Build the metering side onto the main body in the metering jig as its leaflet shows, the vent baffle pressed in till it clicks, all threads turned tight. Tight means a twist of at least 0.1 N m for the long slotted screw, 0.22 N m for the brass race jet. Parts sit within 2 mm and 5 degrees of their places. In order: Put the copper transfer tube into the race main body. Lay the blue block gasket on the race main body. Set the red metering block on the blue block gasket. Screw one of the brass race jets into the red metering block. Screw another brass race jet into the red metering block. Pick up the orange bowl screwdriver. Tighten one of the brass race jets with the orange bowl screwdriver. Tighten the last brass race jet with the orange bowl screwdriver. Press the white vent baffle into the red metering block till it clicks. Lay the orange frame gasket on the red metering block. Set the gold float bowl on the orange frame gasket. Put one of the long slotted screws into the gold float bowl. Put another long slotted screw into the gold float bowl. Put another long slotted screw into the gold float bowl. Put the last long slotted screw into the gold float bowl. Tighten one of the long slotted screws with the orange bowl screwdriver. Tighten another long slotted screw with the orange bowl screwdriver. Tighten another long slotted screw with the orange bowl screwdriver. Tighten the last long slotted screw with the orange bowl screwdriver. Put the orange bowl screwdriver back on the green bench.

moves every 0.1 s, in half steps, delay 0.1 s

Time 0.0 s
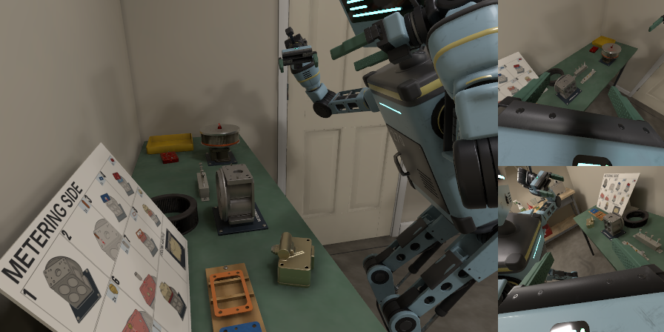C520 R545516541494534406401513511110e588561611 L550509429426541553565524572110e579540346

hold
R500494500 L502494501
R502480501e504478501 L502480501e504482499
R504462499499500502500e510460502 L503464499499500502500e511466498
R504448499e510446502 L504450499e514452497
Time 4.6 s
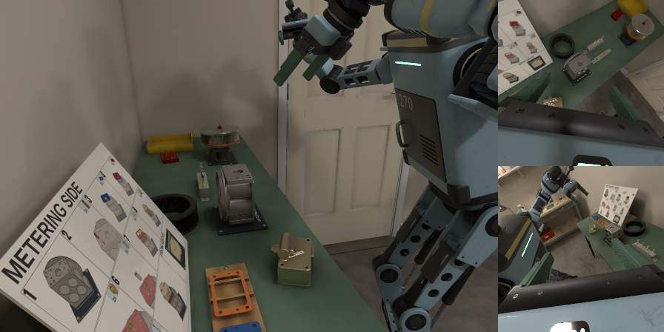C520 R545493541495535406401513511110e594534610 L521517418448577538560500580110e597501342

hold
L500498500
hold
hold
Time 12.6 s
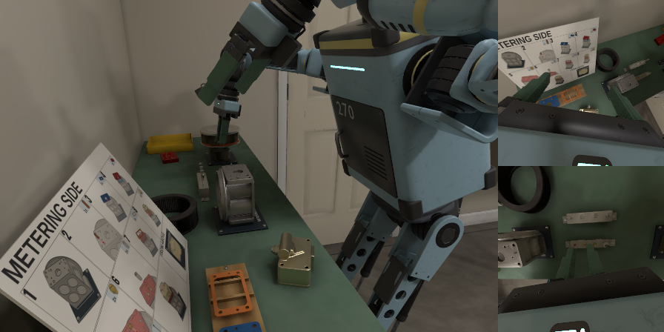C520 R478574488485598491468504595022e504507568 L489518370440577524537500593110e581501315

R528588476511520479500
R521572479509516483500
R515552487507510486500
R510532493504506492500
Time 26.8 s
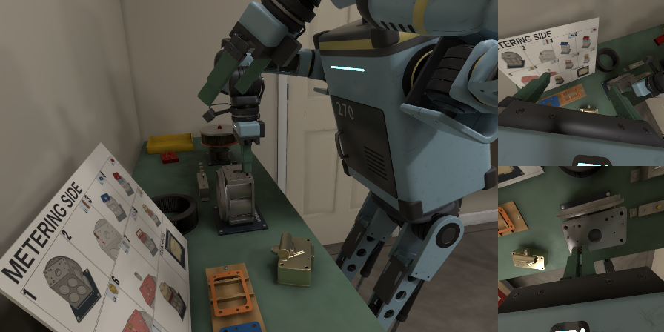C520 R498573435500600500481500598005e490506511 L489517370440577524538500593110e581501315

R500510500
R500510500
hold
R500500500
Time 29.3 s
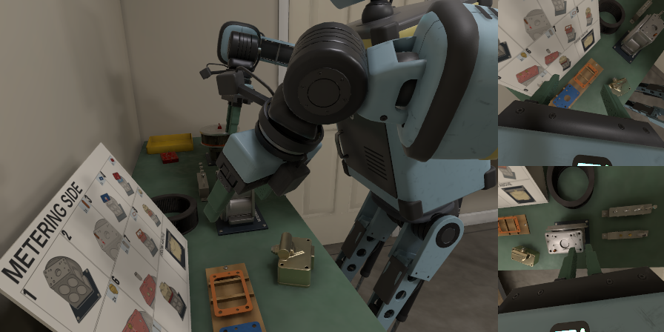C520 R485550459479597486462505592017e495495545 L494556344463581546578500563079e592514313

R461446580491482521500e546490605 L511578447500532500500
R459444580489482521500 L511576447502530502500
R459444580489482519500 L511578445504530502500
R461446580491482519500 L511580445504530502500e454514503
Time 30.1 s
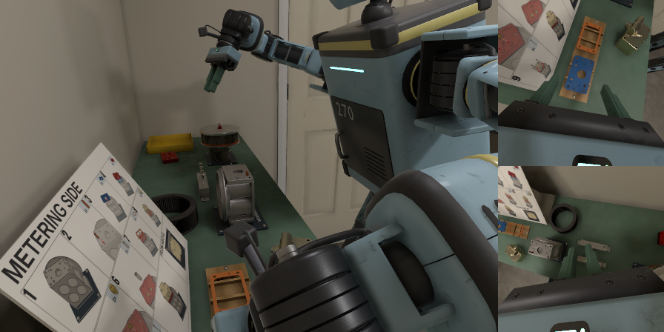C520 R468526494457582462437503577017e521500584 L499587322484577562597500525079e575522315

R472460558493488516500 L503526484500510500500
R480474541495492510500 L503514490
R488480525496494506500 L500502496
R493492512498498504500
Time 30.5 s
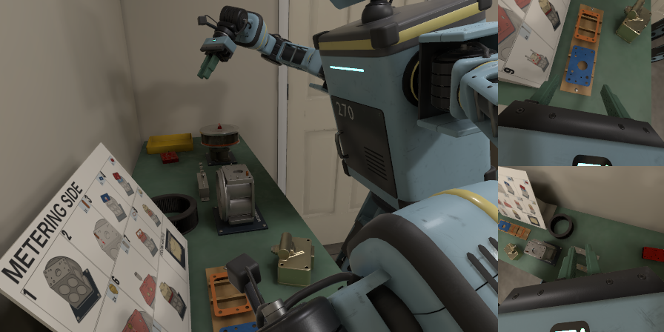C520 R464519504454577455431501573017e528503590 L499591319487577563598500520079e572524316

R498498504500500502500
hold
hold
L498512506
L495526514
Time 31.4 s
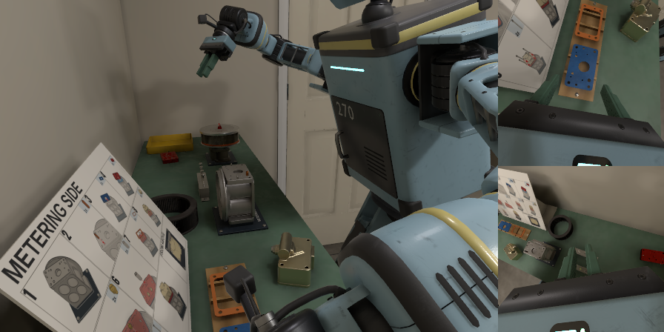C520 R464519504453576455431500573017e529503590 L498599324487577563598500520079e570527318

L497532514
L498522506
L500514500
L500508500
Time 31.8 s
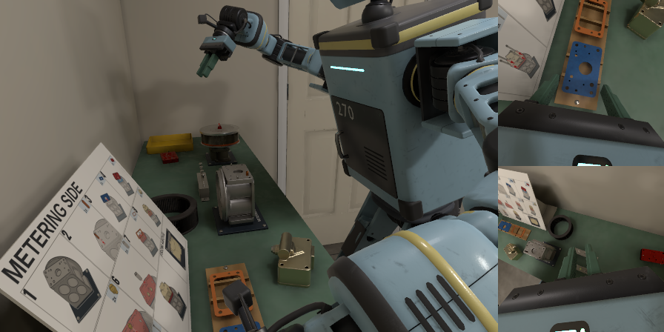C520 R464519504453576455431500573017e529503590 L497606327487577563598500520079e568530318

hold
L500502500500502500500
hold
L500500500
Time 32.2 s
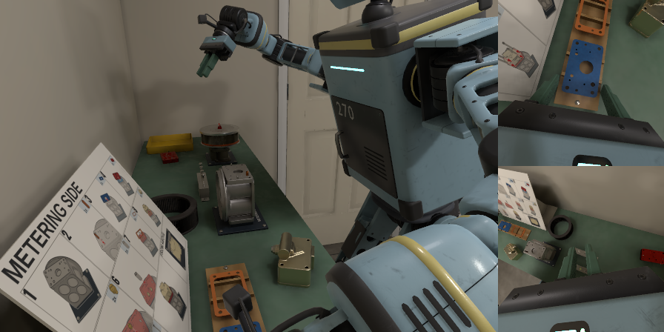C520 R464519504453576455431500573017e529503590 L497606327487577563598500520079e568530319

L500500500500500500497
hold
L500500500500500500497
hold
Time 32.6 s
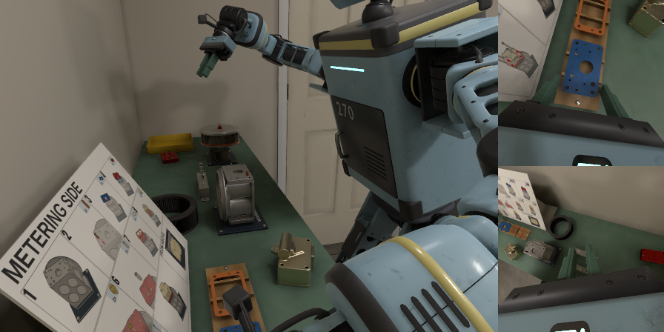C520 R464519504453576455431500573017e529503590 L497606327487577563598500520073e568530319

L500500500500500500497
hold
L500500500500500500497
hold
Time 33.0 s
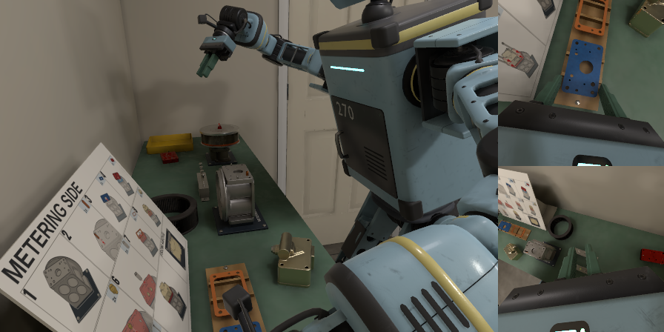C520 R464519504453576455431500573017e529503590 L497606327487577563598500520067e568530319

L500500500500500500497
hold
L500500500500500500497
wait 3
L500498500
L500488500
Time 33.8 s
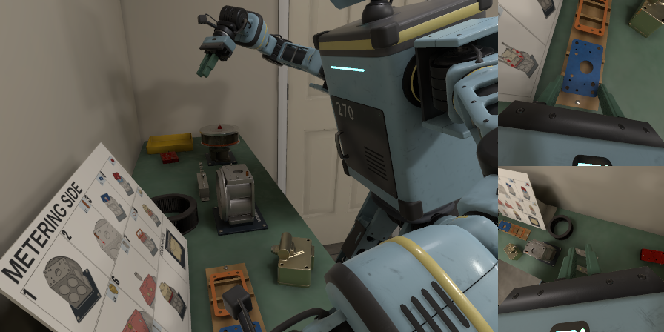C520 R464519504453576455431500573017e529503590 L497606327487577563598500520065e568530319

L500478500
L500468500
L502456504
L505438524
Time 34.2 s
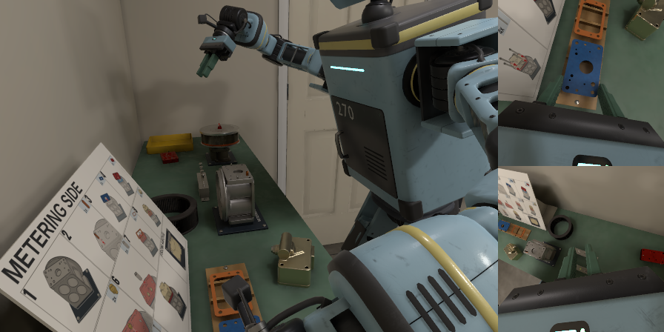C520 R464519504453576455431500573017e529503590 L497601327487577563598500520065e571527317

L507422549
R500500500 L510418567
L512424575
L511436581
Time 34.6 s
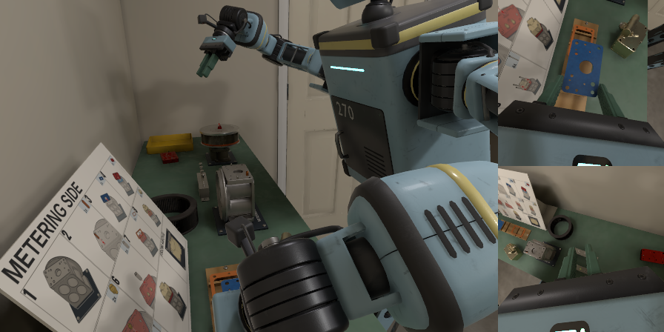C520 R464519504453576455431500572017e529503590 L499585338487577563598500520065e580521314

L511444587502500500500
L512452593e518482497
L514458597e510482499
L514464599
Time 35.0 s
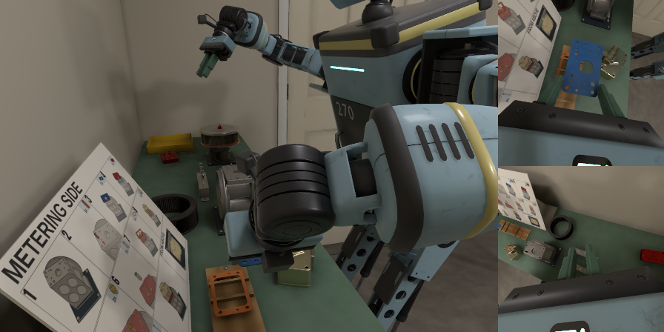C520 R464519504453576455431500573017e529503590 L502573357487577563598500520065e584517313

L514472601
L514476601
L514480603
L512484603
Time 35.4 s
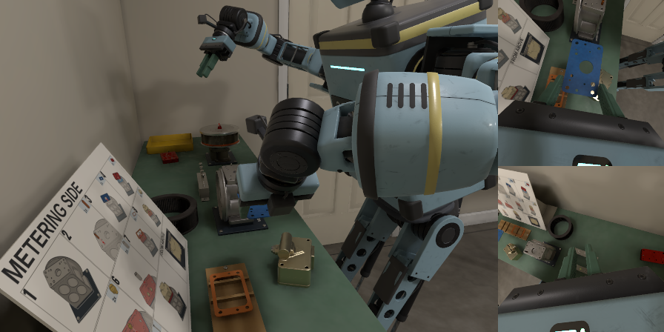C520 R463519504453576455431500573017e529503590 L505567379487577563598500520065e581516314

L514486605e459488508
L514490605e449486511
L514494605e441488517
L514500603e435492520
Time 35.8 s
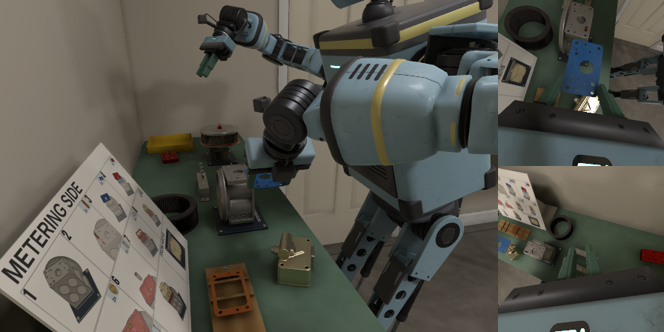C520 R464519504453576456431500573017e529503590 L508565402487577563598500520065e570514317

L514500603e428488526
L513508591e430492528
L509506577e438492530
L507508555
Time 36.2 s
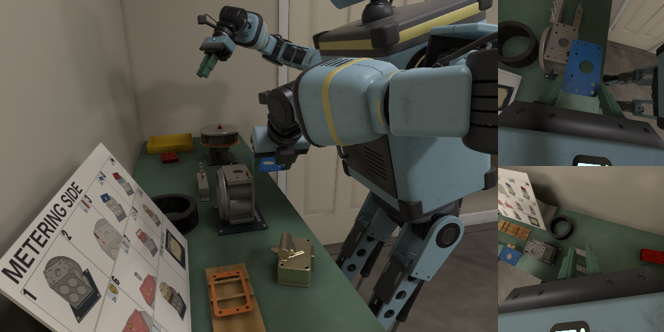C520 R463519504453576455431500573017e529503590 L511565423487577563598500520065e555511323

L506506532
L503504514
hold
hold
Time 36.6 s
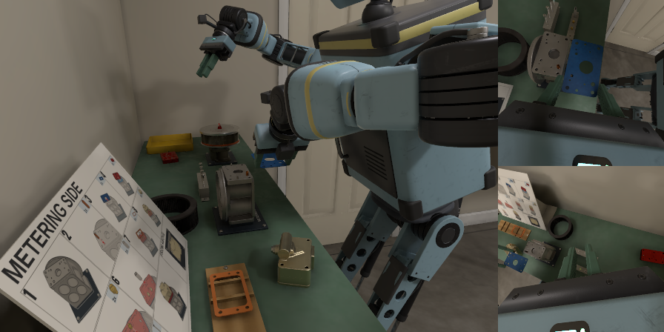C520 R463519504453576455431500573017e529503590 L512566429487577563598500520065e551511326

hold
hold
L484502503
L466504506
L447506507
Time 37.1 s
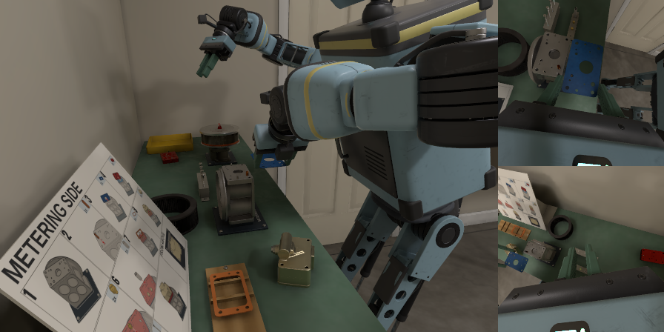C520 R464519504453576455431500573017e529503590 L510567430487576563598500520065e549512327

L439506508
L435508510
L437508510e464504528
L455512507
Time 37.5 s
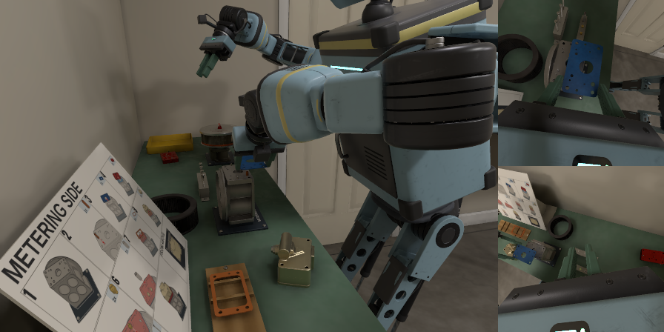C520 R463519504453576456431500573017e529503590 L497568432488577563598500520065e542514332

L474518504
L490516501
L496510500
L500504500
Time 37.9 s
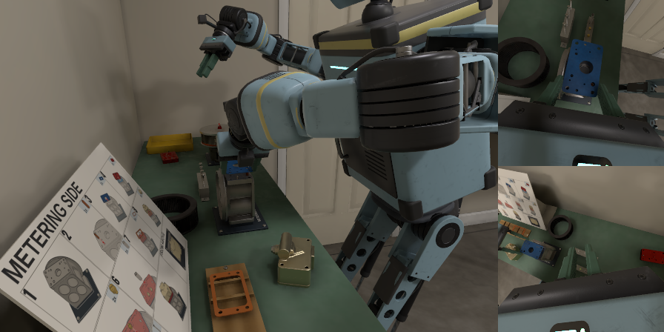C520 R463519504453576455431500573017e529503590 L492572433487577563598500520065e540515334

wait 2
L500500500
hold
L500504500
L500510500
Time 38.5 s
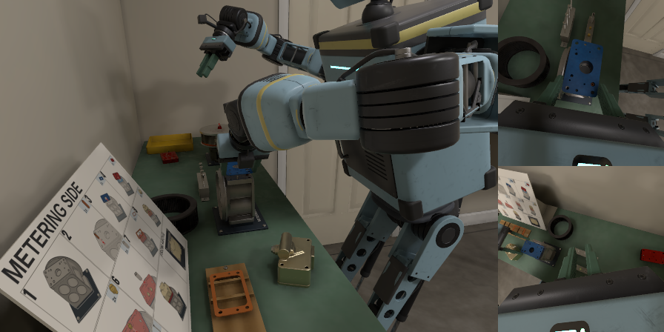C520 R464519504453576455431500573017e529503590 L492572433487577563598500520065e540515334

L500512500
L500512500
L500512500
L500512500
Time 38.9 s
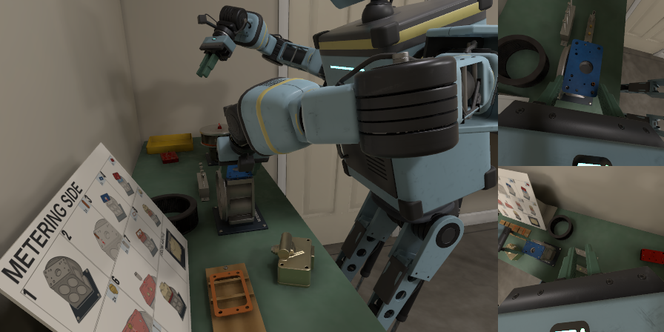C520 R464519504453576455431500573017e529503590 L492574433487576563598500520065e540517334

L500500500
hold
hold
hold
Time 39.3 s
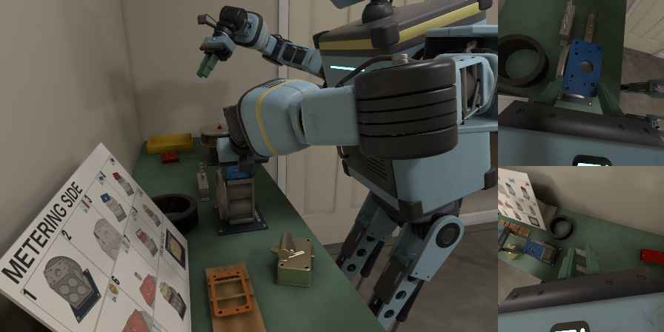C520 R463519504453576455431500573017e529503590 L492574433487576563598500520065e539517334

hold
hold
L500492500500502500500
L500484500
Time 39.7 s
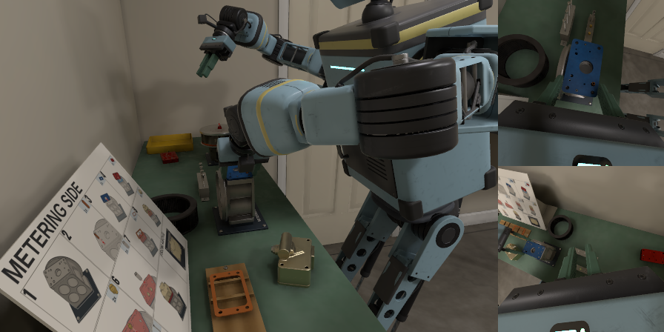C520 R463519504453576455431500573017e529503590 L492574433488577563598500519065e539516334

L502476500
L510474499
L528478496
L547488491
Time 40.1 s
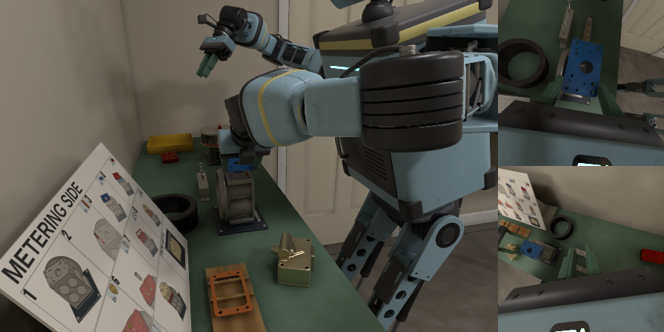C520 R463519504453576455431500573017e529503590 L495569432488577563598500519065e541514333

L559496489
L559498489
L553500491
L545500493e525492483
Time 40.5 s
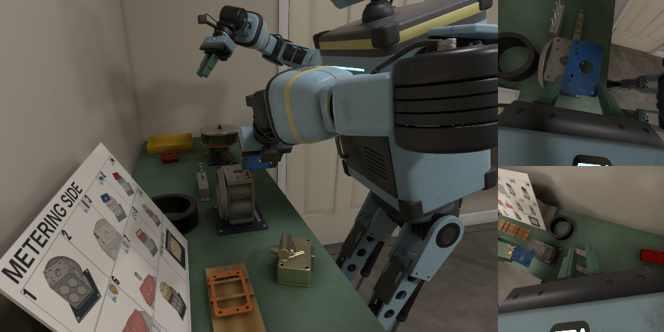C520 R464519504453576455431500572017e529503590 L507568430487576563598500519065e548514327

L532500496
L520500497
hold
hold
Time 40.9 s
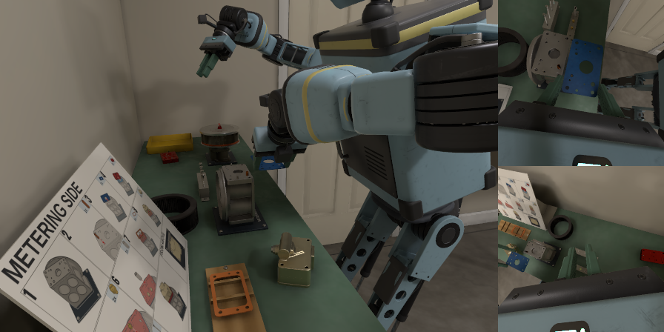C520 R464519504453576455431500573017e529503590 L512568429488576563598500519065e551513326

hold
L500500500
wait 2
L484502503
L466502506
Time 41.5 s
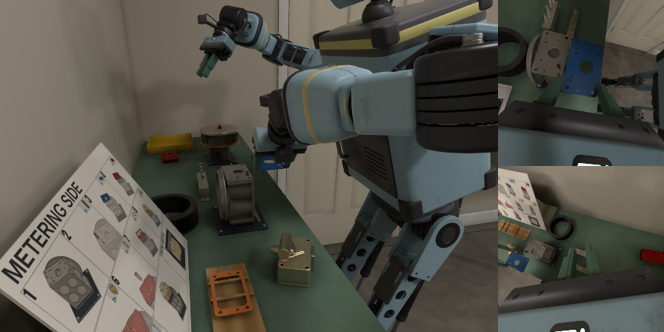C520 R464519504453576455431500573017e529503590 L510568429488576563598500519065e550513326

L451502509
L443504511
L437504512
L439504510498500500500
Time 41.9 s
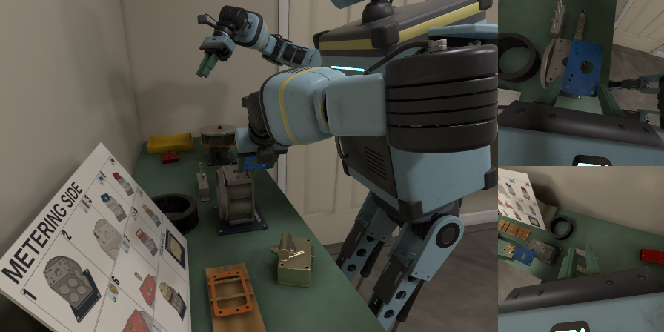C520 R464519504453576456431500573017e529503590 L499569432488577563598500519065e543514331

L455510507
L476516505e485502513
L490514501
L496510500
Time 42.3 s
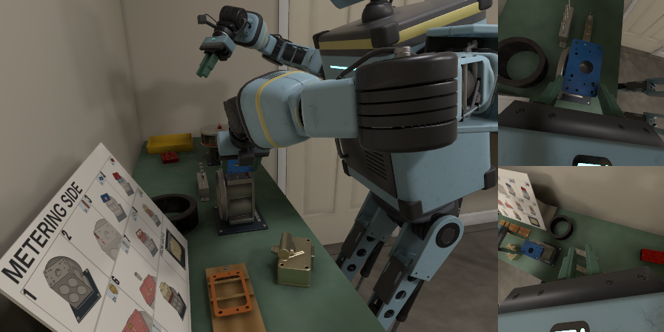C520 R463519504453576455431500573017e529503590 L492571433488577563598500519065e539515335

hold
hold
hold
L502502500
L502506500
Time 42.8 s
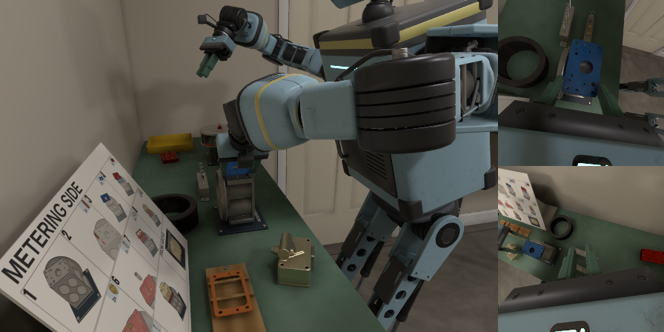C520 R464519504453576455431500573017e529503590 L492572433488577562598500519065e539515335

L500510500
L500510500
L500510500
L500510500
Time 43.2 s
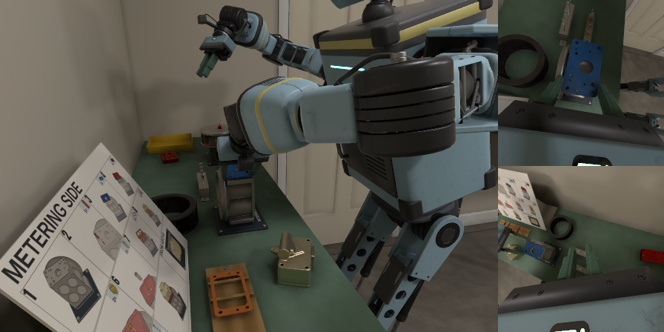C520 R463519504453576455431500573017e529503590 L492574433488577563598500519065e539516335

L500512500500498500500
L500500500500500500500
hold
hold
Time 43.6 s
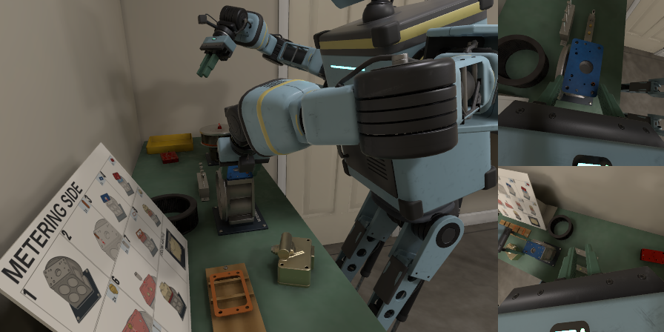C520 R463519504453576455431500573017e529503590 L492574433487577563598500519065e539517335

hold
hold
hold
L500500500500500498510
hold
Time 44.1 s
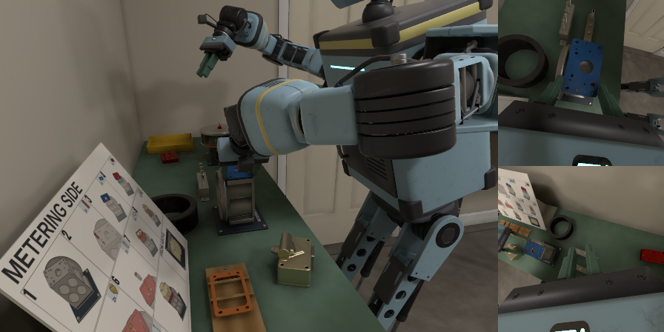C520 R464519504453576455431500573017e529503590 L492574433488577563598500519067e539517335

L500500500500498500500
hold
hold
hold
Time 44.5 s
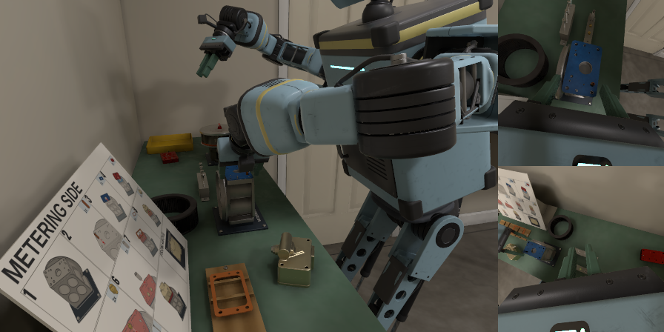C520 R464519504453576455431500573017e529503590 L492574433487577563598500520075e539517335

L500486494
L503470490500502500500
L503454486500502502500
L503446480500498502500
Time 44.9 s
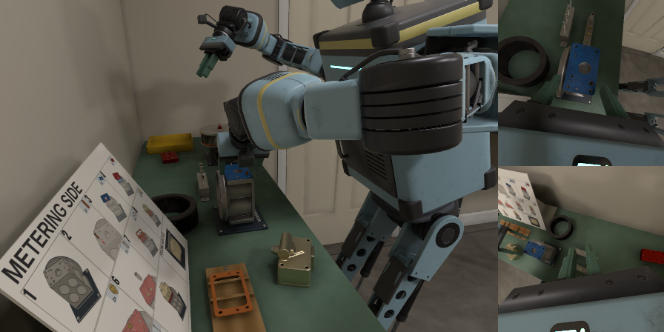C520 R463519504453576455431500573017e529503590 L492569431488577563598500519075e541514333

L501442458498484500500
L498442434496470498500
L497440424494464498500e558458465
L497440422494462496500e558460469
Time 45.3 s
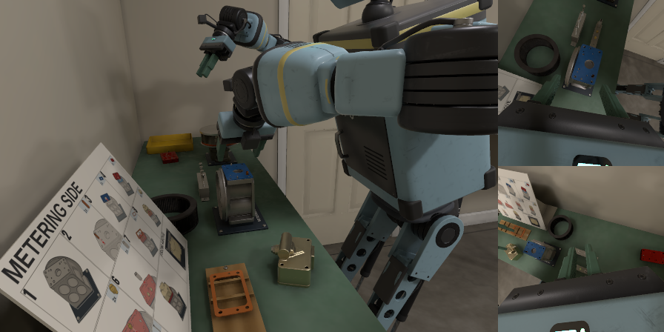C520 R464519504453576455431500572017e529503590 L492556419477579557593501537075e551507326

L495442424496462496500e558466473
L495444424496464498500e555476477
L495440424496464500500
L497442424498462500500
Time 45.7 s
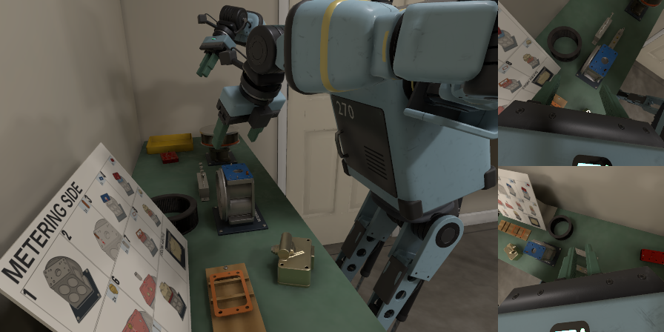C520 R464519504453576455431500572017e529503590 L490543402463581546579501561075e564501320

L497438422502462502500
L495438424504464504500
L495440422504462504500
L497440424504462504500
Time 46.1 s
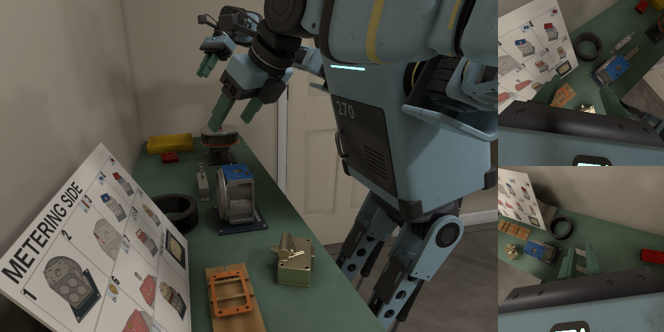C520 R464519504453576455431500572017e529503590 L489529385450579536558501581075e575500317

L496448434502468504500
L497456444502474504500
L498470460502480502500
L497480476502488502500
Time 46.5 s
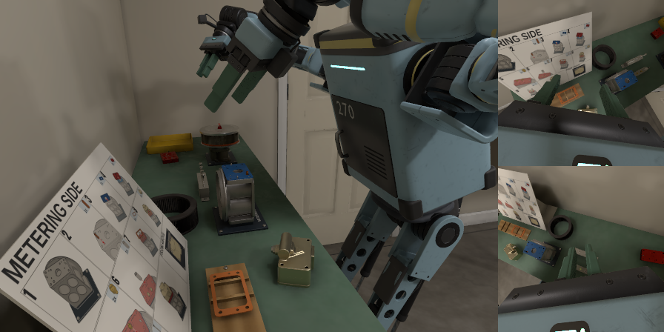C520 R464519504453576455431500573017e529503590 L489520373441577526540500592075e581500316

L499490488500494500500
hold
hold
hold
B500499500
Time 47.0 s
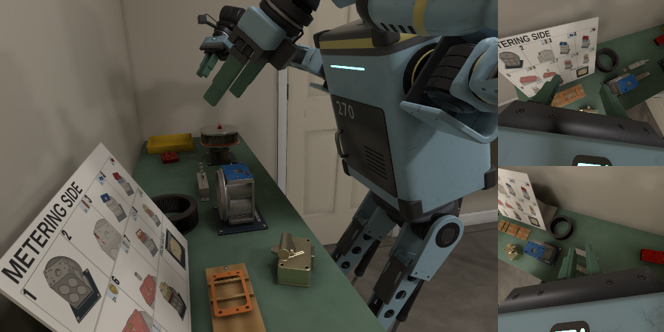C520 R464519504453576455431500573017e529503590 L488519371440577524538500593075e581500315

B501496500
B502492500
B504487500
B505482501
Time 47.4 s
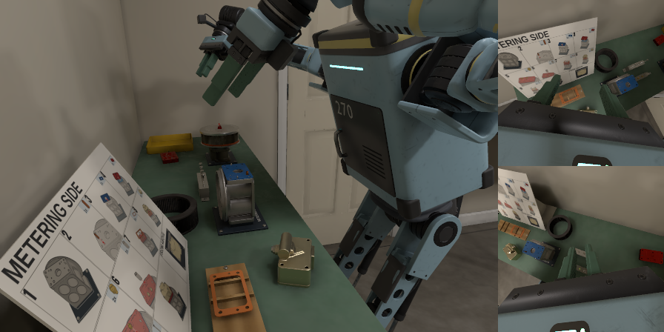C520 R462519507453576456431500573017e527503593 L487519374440577524538500593075e580500318

B506478501
B507475501
B507472500
B508469501
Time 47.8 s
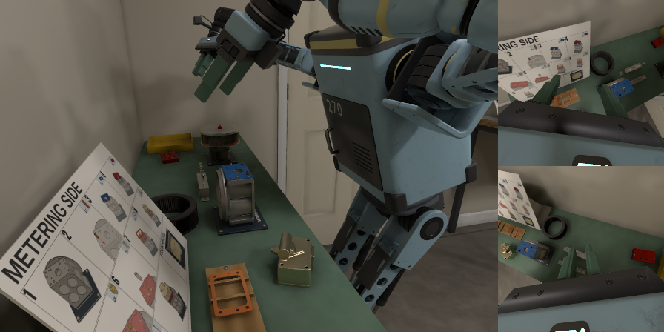C520 R457519516453576455431500572017e522503603 L482519384440577524538500593075e575500328

B509467501
B510465501
B510464501
B510463501
